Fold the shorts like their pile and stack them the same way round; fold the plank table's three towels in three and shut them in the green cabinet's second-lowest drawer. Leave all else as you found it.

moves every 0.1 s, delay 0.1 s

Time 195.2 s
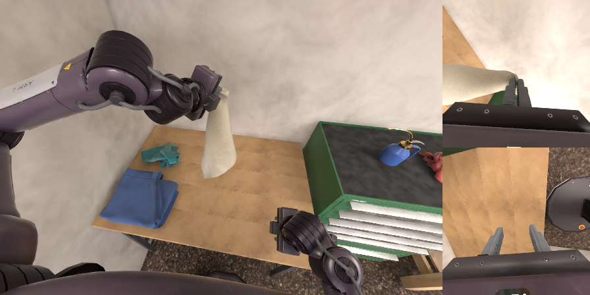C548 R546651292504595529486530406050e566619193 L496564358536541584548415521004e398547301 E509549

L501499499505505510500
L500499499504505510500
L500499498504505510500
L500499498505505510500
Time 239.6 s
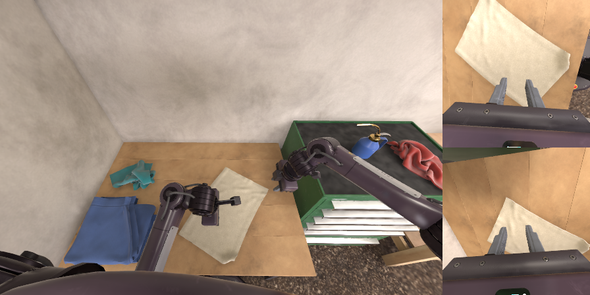C548 R555664340486597519500519402035e609585268 L495664311516596523501523403035e451627233 E509549

B502523439
B502520448
B501517458
B500512469
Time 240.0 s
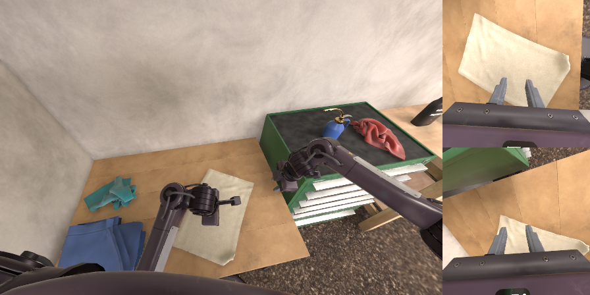C548 R555664340486597519500519402035e609585268 L495664311516596523501523403035e451627233 E509549

B500508480
B500503491
hold
hold
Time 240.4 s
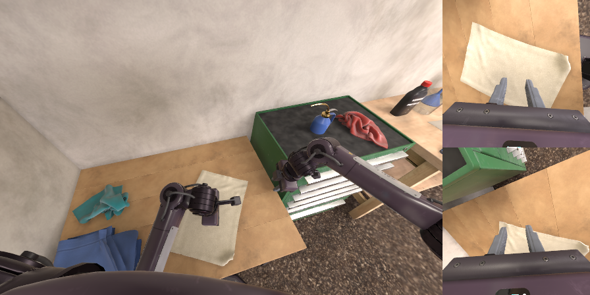C549 R555664339486597519500519402035e609585268 L495664311516596523501523403035e451627232 E509549

hold
hold
hold
R499501499 L499501499e501502502
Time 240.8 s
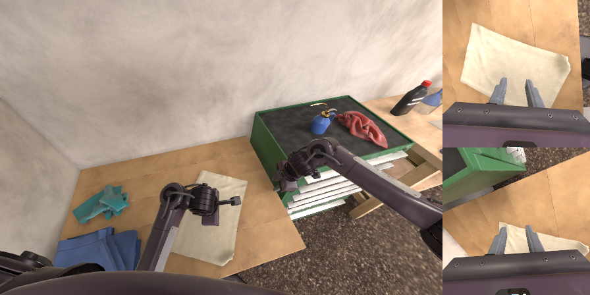C549 R555664339486597519500519402035e609585268 L495664311515596523501523403035e450627232 E509549

R499506499e499507501 L499507499e501507502
R499514499e499515501 L499514499e501515502
R499520499e498520501 L499521499e496520504
R499525499e498523501 L499526500e485523510
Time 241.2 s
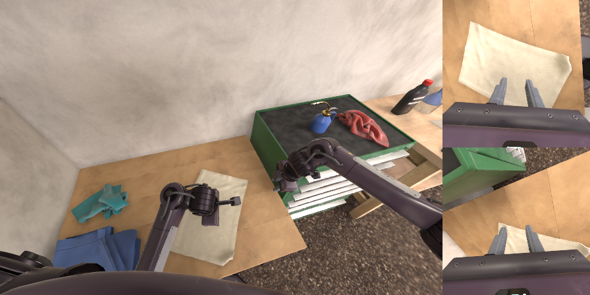C548 R555664340486597519500519402035e609585268 L495664311516596523501523403035e450627233 E509549

R499524499e498522501 L499524500e488522509
R499520499e499520501 L499520499e499520503
R499518499e499520501 L500519498e503520500
R499519499e499521501 L500520498e501521501
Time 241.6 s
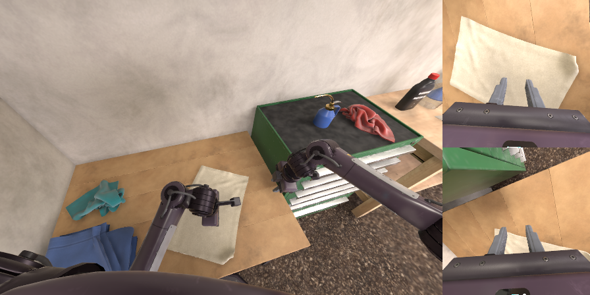C549 R555666339486597519500519402035e609585267 L495665311515596523501523403035e446628235 E509549

R499519499e499521502 L500520499e502521501
R499517499e499520502 L499517500e510520497
R499511499e500517502 L499512500e520516492
R500504499 Le514508495
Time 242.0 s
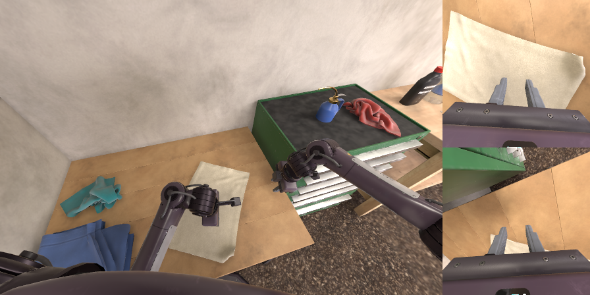C549 R555665339486597519500519402035e609585268 L495665311516596522501523403035e448627234 E509549

L499500498
hold
hold
hold
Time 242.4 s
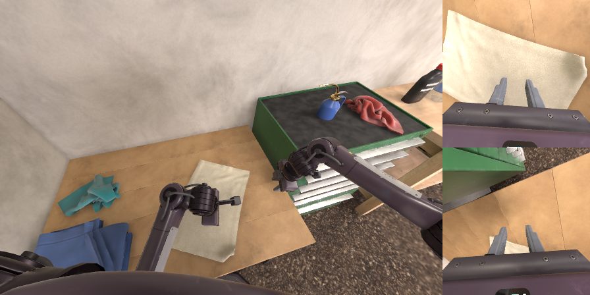C548 R555663339486597519500519402035e609585268 L495663311516596523501523403035e451627232 E509549

hold
L501499500
R499499499 L504499500500499498500
L509499501499497496500
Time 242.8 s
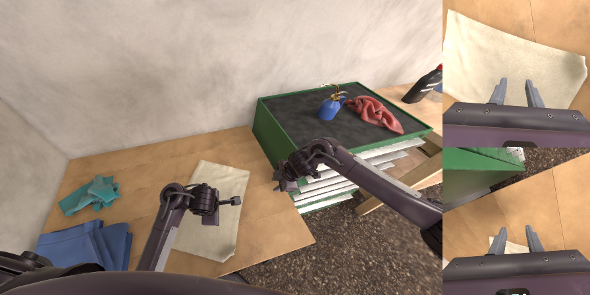C549 R555664339486597519500519402035e609585268 L495663311516596523501523403035e451627232 E509549

L513498502499496495500
L519497502498495493500
L522496502497494492500e501502515
L526495502497493490500e499501519
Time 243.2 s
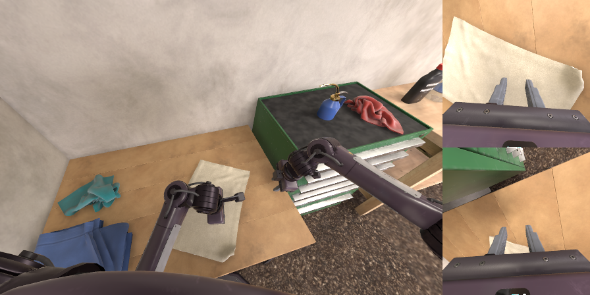C549 R555664339486597519500519402035e609585268 L501663312521595522508520402035e451627235 E509549

L529495502496492489500e498501520
L531495500494490489500e500500521
L534493499492489489500e499499523
L535493498490489488500e498498525
